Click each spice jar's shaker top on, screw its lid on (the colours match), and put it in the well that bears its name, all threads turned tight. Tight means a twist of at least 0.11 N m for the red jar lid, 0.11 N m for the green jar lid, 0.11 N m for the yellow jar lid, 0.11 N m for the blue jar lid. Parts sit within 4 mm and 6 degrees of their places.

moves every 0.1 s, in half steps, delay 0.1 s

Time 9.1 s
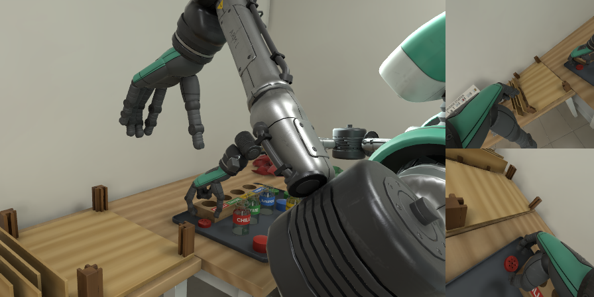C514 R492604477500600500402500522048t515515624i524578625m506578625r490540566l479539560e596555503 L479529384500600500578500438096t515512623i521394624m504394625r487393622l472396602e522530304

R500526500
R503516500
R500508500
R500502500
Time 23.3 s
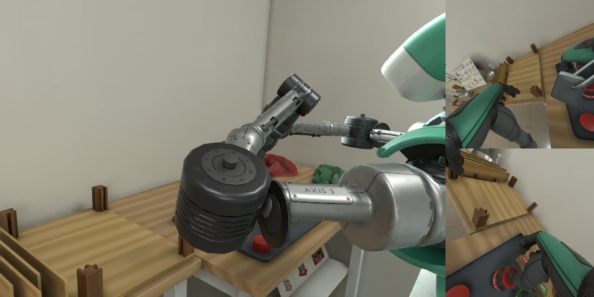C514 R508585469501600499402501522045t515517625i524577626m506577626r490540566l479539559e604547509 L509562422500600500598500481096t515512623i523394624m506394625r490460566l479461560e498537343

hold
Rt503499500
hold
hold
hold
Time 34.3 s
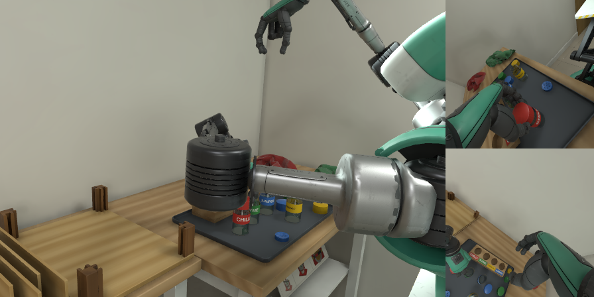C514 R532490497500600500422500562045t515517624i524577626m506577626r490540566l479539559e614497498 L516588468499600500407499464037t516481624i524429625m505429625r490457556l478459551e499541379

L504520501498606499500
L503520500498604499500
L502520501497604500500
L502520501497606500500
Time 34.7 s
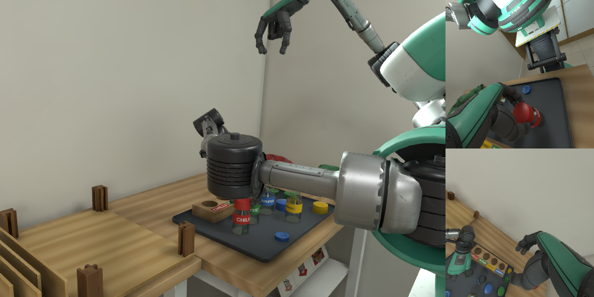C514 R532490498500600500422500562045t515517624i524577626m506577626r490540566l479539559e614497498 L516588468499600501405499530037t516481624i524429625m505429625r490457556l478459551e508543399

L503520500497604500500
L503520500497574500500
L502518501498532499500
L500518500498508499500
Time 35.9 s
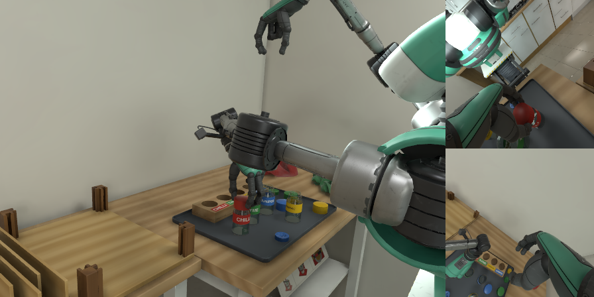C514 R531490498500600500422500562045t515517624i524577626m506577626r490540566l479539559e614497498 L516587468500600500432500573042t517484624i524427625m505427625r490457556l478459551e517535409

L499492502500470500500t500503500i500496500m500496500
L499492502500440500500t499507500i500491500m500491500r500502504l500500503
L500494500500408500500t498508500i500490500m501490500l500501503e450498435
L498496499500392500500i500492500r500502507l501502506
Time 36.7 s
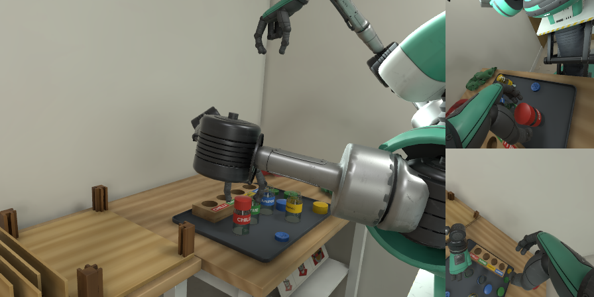C514 R531490498500600500422500562045t515517624i524577626m506577626r490540566l479539559e614497498 L516586468499600499410499456062t515492624i524415625m506415625r490459564l478460557e500532380

L501500498502386501500r500500502
Re500500500 L503500500502396501500l501500501e502440434
L503498500503410500500
L503500500503418500500e527416483
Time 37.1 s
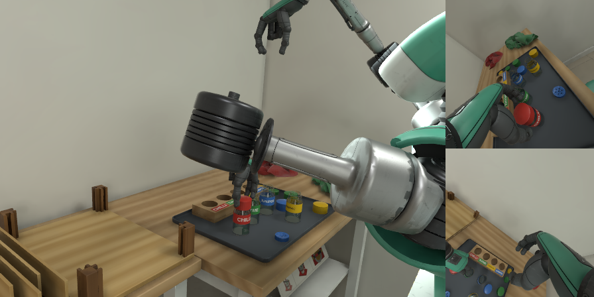C514 R532490498500600500422500562045t515517624i524577626m506577626r490540566l479539559e614497498 L515586468499600499466499406062t515492624i524415625m506415625r490459566l479460559e500520366

L503500500500424500500l500501501
L501500498500428500500e553400523
L500502497500430500500e551420529
L500500497500426500500e525468523
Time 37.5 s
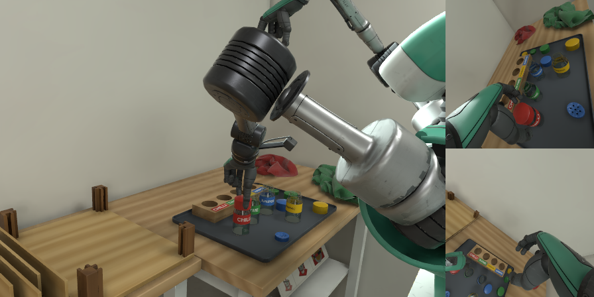C514 R532490498500600500422500562045t515517624i524577626m506577626r490540566l479539559e614497498 L516586468500600500519500402062t515492624i524415625m506415625r490459566l479461560e510501369

L500500500499418502500e500508526
L497498503500410500500
L497498503500400500500
L500498503499392502500e544484585
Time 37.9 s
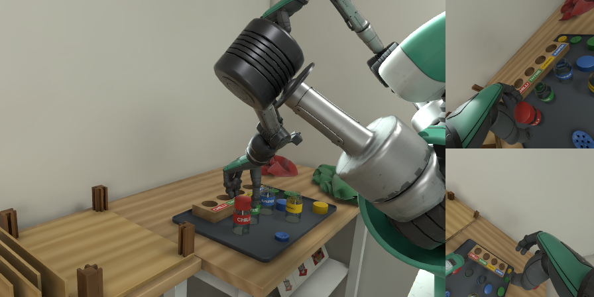C514 R531490498500600500422500562045t515517624i524577626m506577626r490540566l479539559e614497498 L515586468501600500582499442062t515492624i524415625m506415625r490459566l479461560e512500378

L503498503500388503500e525518588
L503498503500386503500e499562582
L500500500497386500500
L498504499497386497500
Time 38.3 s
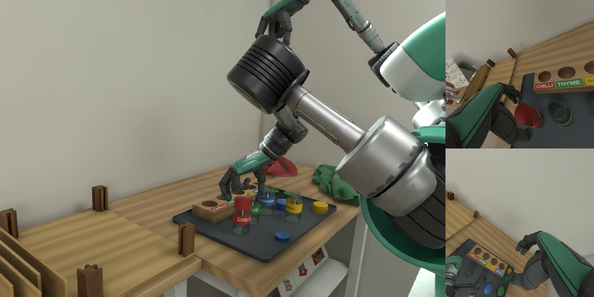C514 R531490498500600500422500562045t515517624i524577626m506577626r490540566l479539559e614497498 L515586469500600501598500522062t515492624i524415625m506415625r490459566l479461560e516508395

L500500500498386499500
L504500498500386500500
Re500500500 L504498501500386500500e513570550
L502500501498396499500
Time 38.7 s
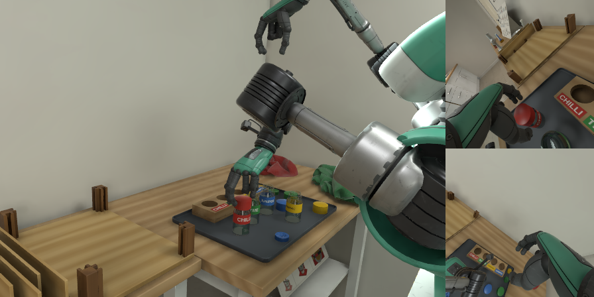C514 R532490498500600500422500562045t515517624i524577626m506577626r490540566l479539559e614497498 L516585469500600501556499583062t515492624i524415625m506415625r490459566l479461560e521519408

L498502499498434499500
hold
hold
hold
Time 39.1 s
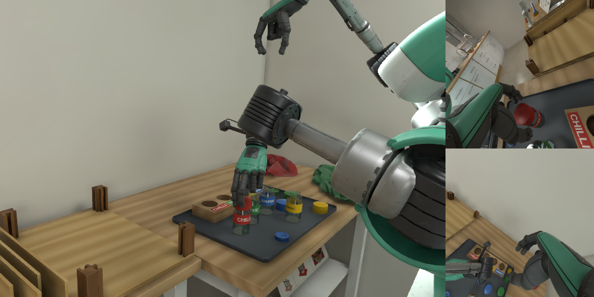C514 R531490498500600500422500562045t515517624i524577626m506577626r490540566l479539559e614497498 L516586468500600500530499595062t515492624i524415625m506415625r490459566l479461560e522524411

hold
L500508497t500496500i500503500m500502500
L499514494t500491500i500509500m500508500e491512495
Lt500488500i500512500m500512500e491514495
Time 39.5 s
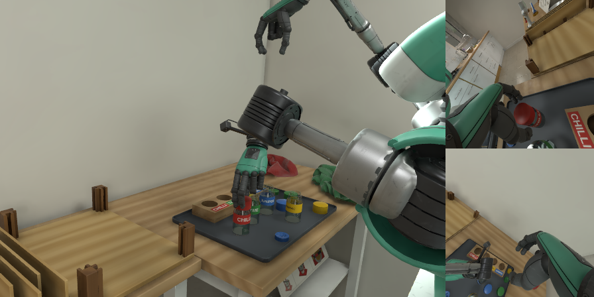C514 R532490498500600500422500562045t515517624i524577626m506577626r490540566l479539559e614497498 L516587468500600501530499595055t515488624i524418625m506418625r490459566l479461560e521525411

L501502498500502500500t500489500i500512500m500512500
Lt500490500i500512500m500511500
Lt500495499i499503499m500502499
Lt501476494i498509497m500508497r500500498l500499498
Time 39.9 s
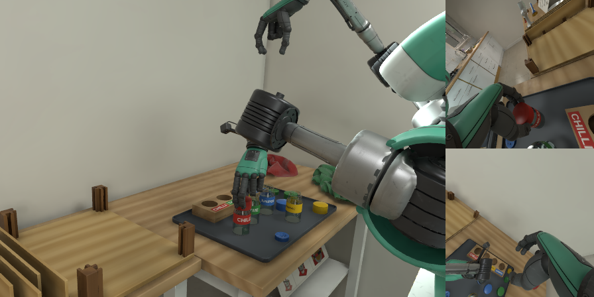C514 R532490498500600500422500562045t515517624i524577626m506577626r490540566l479539559e614497498 L516587468500600500531500595040t515483625i524429626m506428625r490459566l479461560e520526410

Lt504460486i498516495m499515494r500500497l501500497
Lt505457483i498520494m499519493l501499497
Lt505457483i497523494m499522492r500500497l501499497
L500502500500504500500i497524493r500500497
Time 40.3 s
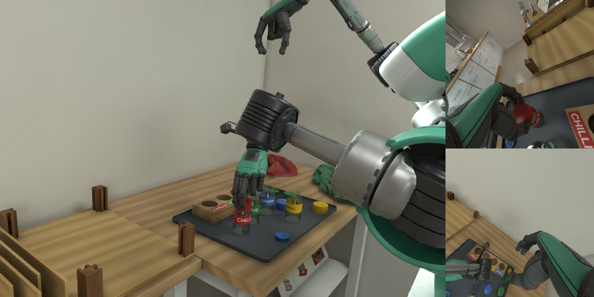C514 R532490498500600500422500562045t515517624i524577626m506577626r490540566l479539559e614497498 L516588468500600500531499595037t515479624i524428625m506427625r490459563l479460556e520526411

L500512500500516500500r500500497l500500498
L500522500500534500500t504457482r500500497l500500498
L498526499500564500500
L497526500498590499500r500499497l500499498
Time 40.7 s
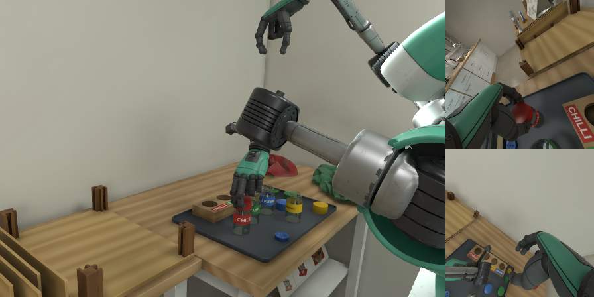C514 R532490498500600500422500562045t515517624i524577626m506577626r490540566l479539559e614497498 L516588468499600501555500583036t516480624i524429625m505428624r490460559l479460554e519524408

L499526502498604499500
L499528502500606497500
L500530500498606496500r499499499l500499499
L502530501497606497500
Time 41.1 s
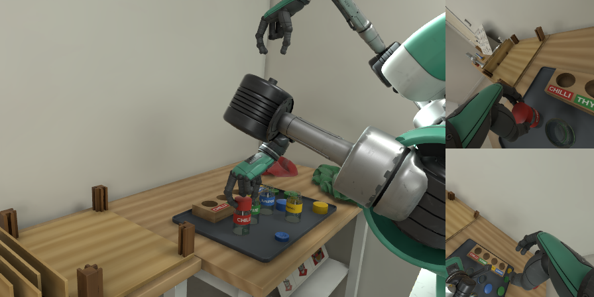C514 R532490497500600500422500562045t515517624i524577626m506577626r490540566l479539559e614497498 L515589468500600501599500512036t515480624i524429625m505428624r490458557l478459552e512519397

L502530501498606499500
L502530501498606499500r500499499l500500499
L503530500497608497500
L503532500497608497500
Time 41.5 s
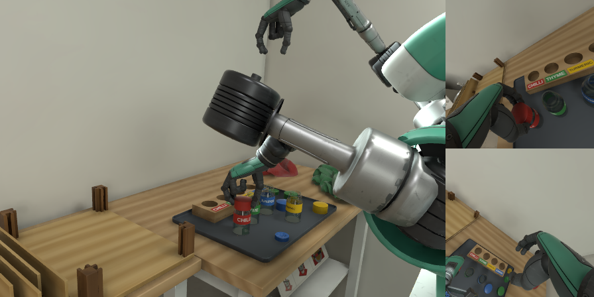C514 R532490497500600500422500562045t515517624i524577626m506577626r490540566l479539559e614497498 L516589469499600500579501438036t514481624i524430625m505429624r490457556l478458551e504519380

L504532498497606497500
L504532498497606497500
L504532498498606496500
L504534498498604496500
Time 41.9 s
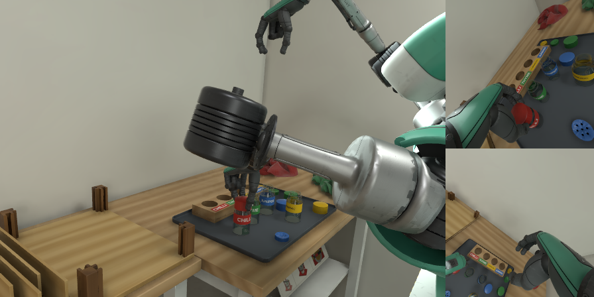C514 R532490497500600500422500562045t515517624i524577626m506577626r490540566l479539559e614497498 L516589469499600500522500402036t513481624i524431624m505429623r490457556l478458551e499524366

L503534497498602496500
L501534498498606499500
L500534500498608499500
L501534498497608497500
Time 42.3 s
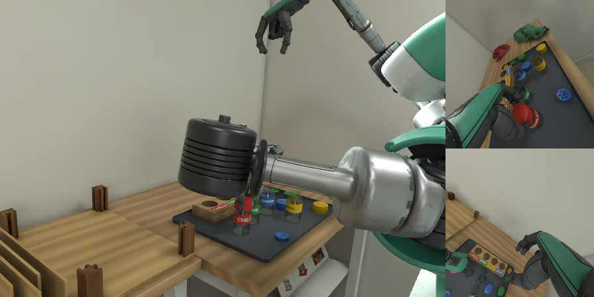C514 R532490497500600500422500562045t515517624i524577626m506577626r490540566l479539559e614497498 L516590469498600501448499415036t514482624i524432624m505430623r490457556l478458551e497535367

L500536497497608497500
L500536500497608497500
L500536500496608499500
L499536502496606499500
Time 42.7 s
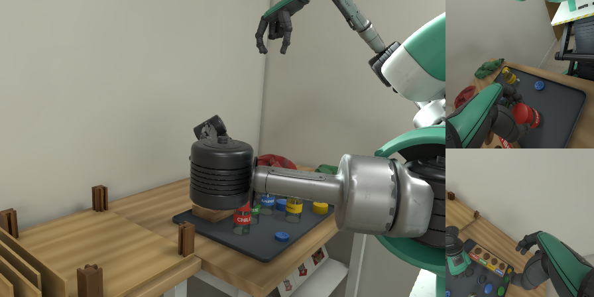C514 R532490497500600500422500562045t515517624i524577626m506577626r490540566l479539559e614497498 L517590468499600501403499477036t517483624i524432624m505431623r490457556l478458551e501543384

L499536502496606499500
L499536502497608500500
L499534502497604500500
L496532502497572500500
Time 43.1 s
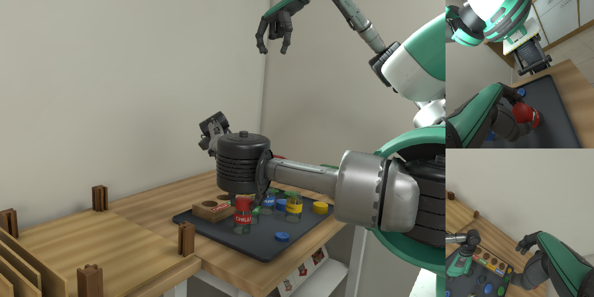C514 R532490498500600500422500562045t515517624i524577626m506577626r490540566l479539559e614497498 L517590468500600502414499551036t520482624i524431624m505432622r490457556l478458551e512543404

hold
L496532499497508500500
hold
hold
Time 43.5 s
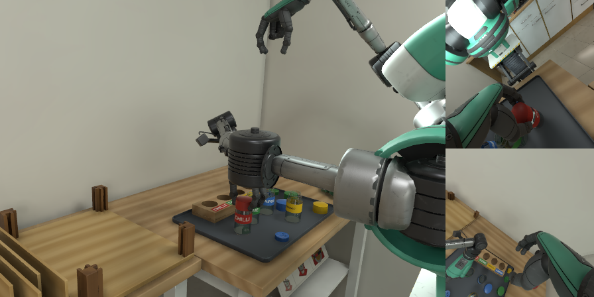C514 R532490497500600500422500562045t515517624i524577626m506577626r490540566l479539559e614497498 L517590468500600501421499562036t521482624i523431624m504432622r490457556l478458551e514543407

L494506501497500500500e500494500
L494478501497492500500t499458485i498518495m501514496e497474497
L493448502500460500500t500461487i498516495m501514496e481462479
L493422505500426500500t502464489i498516496e469460456
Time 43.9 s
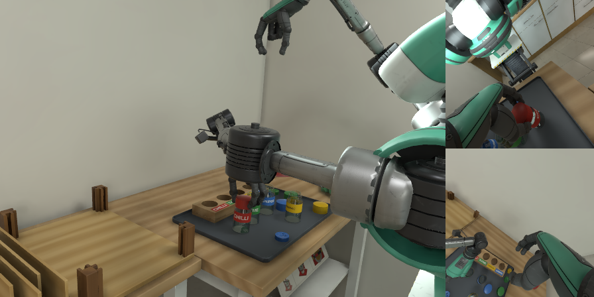C514 R531491499500600499422500562045t515517624i524577626m506577626r490540566l479539559e614497498 L516585469499600500414499551036t517481624i524430625m505430624r490457556l478458551e513538405

L483428520500408500500t502466490i498515496m500515495e473470460
L470446540500404500500t502467490
L456474557500404500500t502468491m500514495
L448498566500404500500t503469491i498515496
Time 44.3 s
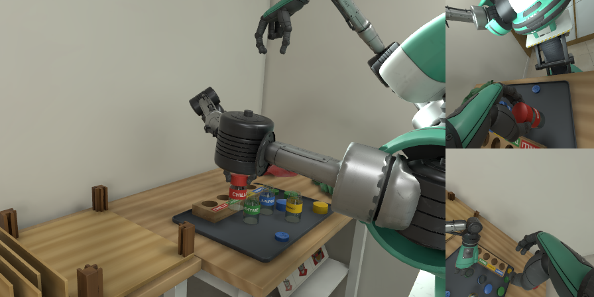C514 R532490498500600500422500562045t515517624i524577626m506577626r490540566l479539559e614497497 L510574476499600499401499485037t518481624i524430625m505429625r490457556l478458551e509534399

L447510568502404501500
L446514565502404501500
L452514559503412500500t502470492i498514496e493498486
L458514554503422500500e496492492
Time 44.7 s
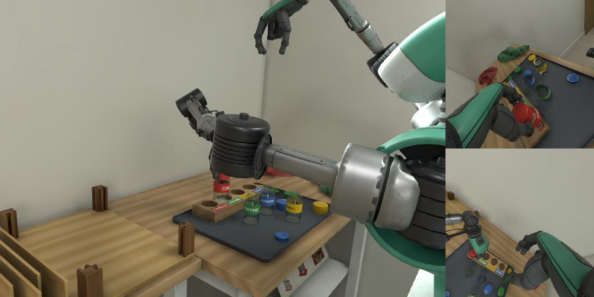C514 R531490498500600500422500562045t515517624i524577626m506577626r490540566l479539559e614497498 L499576490501600499434499425037t519481624i524430625m505430624r490457556l478458551e508535397

L468512541503442503500m500513495
L479512529502462501500
L487504515502480501500
L496500505502492501500
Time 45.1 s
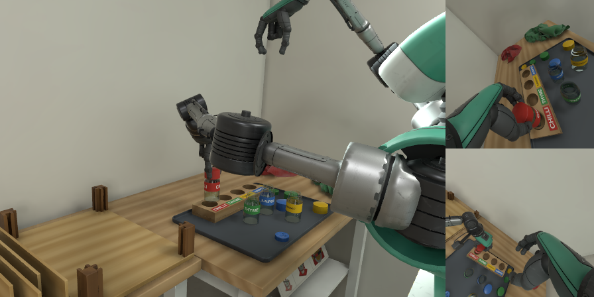C514 R531490498500600500422500562045t515517624i524577626m506577626r490540566l479539559e614497498 L494578497501600500460500408037t520481625i524430625m505430624r490457556l478458551e508534397

hold
L501500498499498502500
hold
L502500501500500500500
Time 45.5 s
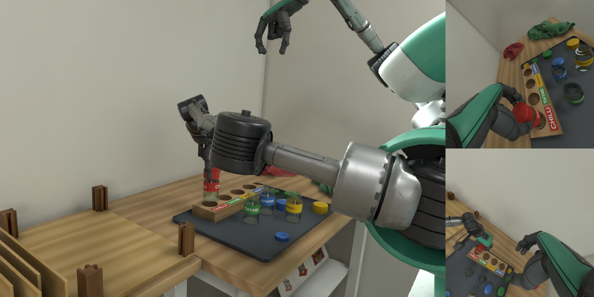C514 R532490498500600500422500562045t515517624i524577626m506577626r490540566l479539559e614497498 L494578497500600499462499408037t520481625i524430625m505430624r490457556l478458551e508533397

L500498500
hold
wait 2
L497504503
L496510505
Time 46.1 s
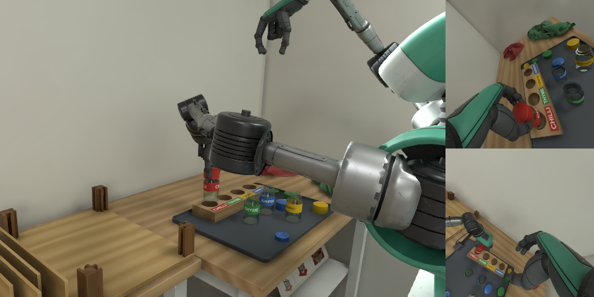C514 R532490498500600500422500562045t515517624i524577626m506577626r490540566l479539559e614497498 L494578497500600500462500408037t520481625i524430625m505430624r490457556l478458551e508534397

L497516503t502470492
L497518500
L500522500
L501524498
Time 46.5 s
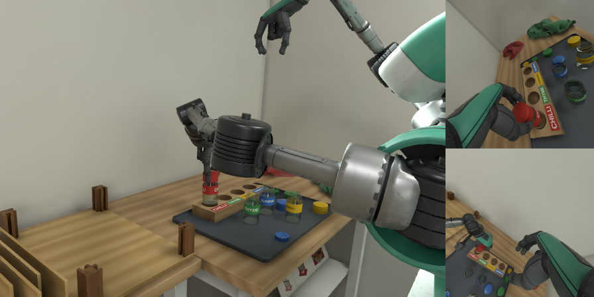C514 R532490498500600500422500562045t515517624i524577626m506577626r490540566l479539559e614497498 L493582497500600499461499408037t521481625i524429625m505430624r490457556l478458551e508536398

L501522498
L501516498
L501508498
hold
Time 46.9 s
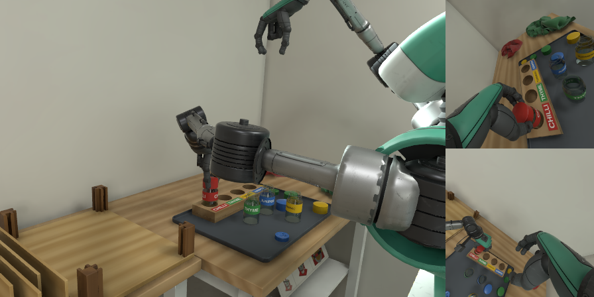C514 R531490498500600500422500562045t515517624i524577626m506577626r490540566l479539559e614497498 L493587497500600499461499408037t521481625i524429625m505430624r490457556l478458551e507538398

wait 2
L500500500t500478495i498511498m500510497
Lt500492499i499504499m500503499
L500500500500502500500t500501500i500499500m500499500
Lt500501500i500499500
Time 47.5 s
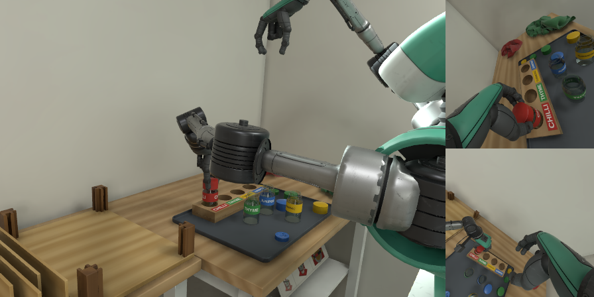C514 R532490498500600500422500562045t515517624i524577626m506577626r490540566l479539559e614497498 L493587497500600500461500408039t521483625i524428625m505429624r490457556l478458551e508538398

Lt500501500i500498500m500498500
L500498500500502500500t500501500i500498500m500498500
Lt499505499i500494500m500494500r500501501l500501501
Lt496505500i500493500m501492501r500503503
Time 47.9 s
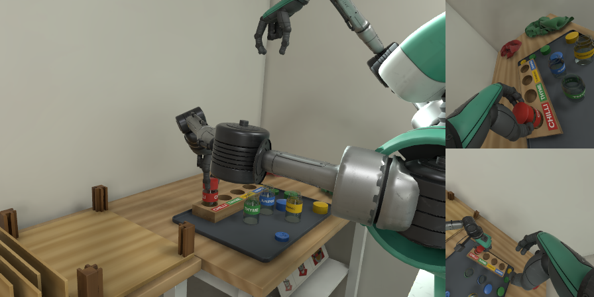C514 R532490498500600500422500562045t515517624i524577626m506577626r490540566l479539559e614497498 L493586497500600500460500408045t521486625i524425625m505426624r490458556l478459551e508538398

Lt495502500m501494501r500502506l501502505
Lr500500505l501501504
Rt500498500i500501500m500502500 L501496498t497498500r500500503
L500474497500498500500r500500502l501501503
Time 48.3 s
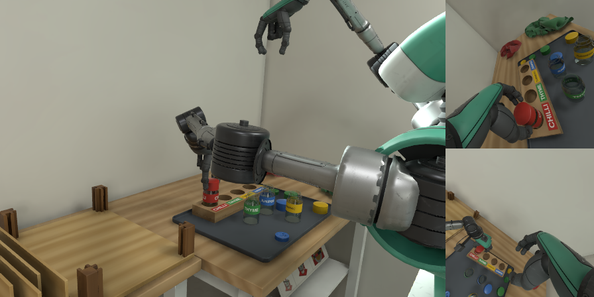C514 R532490498500600500422500562045t515517624i524577626m506577626r490540566l479539559e614497498 L493586497500600500460500408052t516488625i524420625m506420625r490459562l478460555e508538398

R501504498 L496446492500494500500r500500502e497464485
R502522491502506501500i500501500 L491426464499476502500r500500502l501501503e477446442
R506546484502516501500e523504513 L486420429499456502500r500500502l500500502e462434398
R509578471501526498500e529510519 L481418407500446500500r500500502e467430377
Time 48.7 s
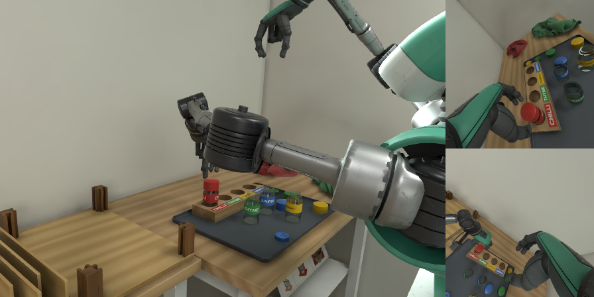C514 R532496497500600500425500567048t515515624i524578626m506579626r490540566l479539559e617498500 L491572490499600499477499403052t515487625i524420625m506420625r490460565l479462559e503528386

R511602462500532500500e525514520 L481420401501446498500e483432382
R512616461500536500500e521510515 L479422403500444500500
R512620463500538500500e511508509 L479424403498444499500
R512618463500538500500e501498498 L479422403498444499500
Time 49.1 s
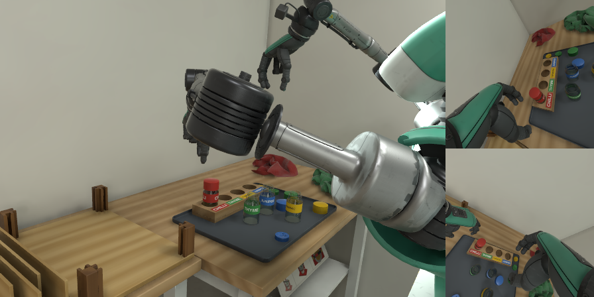C514 R534520488500600501445499583048t515515624i524578626m506579626r490540566l479539559e621500503 L487555468500600501518501402052t515487625i524420625m506420625r490459566l479461559e502514361

R512616461498536499500e490500497 L478424401497444500500
R510616459500536500500e480494489 L478424398497444500500
R512618461500538500500e470494486 L476424400497444500500
R512616461500538500500e457502486 L478430407497448500500
